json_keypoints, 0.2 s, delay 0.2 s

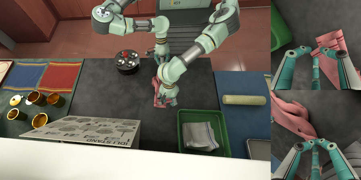R 373 -113 37, 30 7 -95, -95 -4 -30, 0, tips 0 -6 148, 5 2 147, -9 4 148. L 597 -74 17, 13 9 -99, 9 -99 -8, 28, tips 0 21 146, 20 -11 147, -19 -11 147. Base. Camera 894 -147 751, -43 -14 -89, -9 99 -12
{"right": {"points": [337.4, -122.1, 151.7, 382.8, -112.9, 40.5, 363.8, -113.7, 34.5], "thumb": [0.0, -6.3, 147.8], "index": [5.3, 2.3, 147.4], "middle": [-9.5, 3.6, 147.5]}, "left": {"points": [580.6, -84.5, 135.5, 598.6, -97.7, 15.3, 594.5, -50.5, 18.9], "thumb": [0.0, 20.8, 146.1], "index": [19.6, -11.3, 146.5], "middle": [-18.9, -11.2, 146.5]}, "base": [0.0, 0.0, 0.000]}

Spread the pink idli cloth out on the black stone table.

{"right": {"points": [337.5, -122.1, 151.7, 396.6, -112.3, 44.9, 350.0, -114.1, 30.1], "thumb": [0.0, 17.9, 132.2], "index": [-22.3, -13.1, 123.8], "middle": [20.7, -11.8, 124.8]}, "left": {"points": [579.0, -85.9, 133.8, 596.2, -91.3, 14.0, 593.4, -58.9, 16.6], "thumb": [0.0, 13.6, 146.4], "index": [12.9, -6.9, 146.6], "middle": [-12.2, -7.2, 146.6]}, "base": [0.0, -0.2, 0.000]}
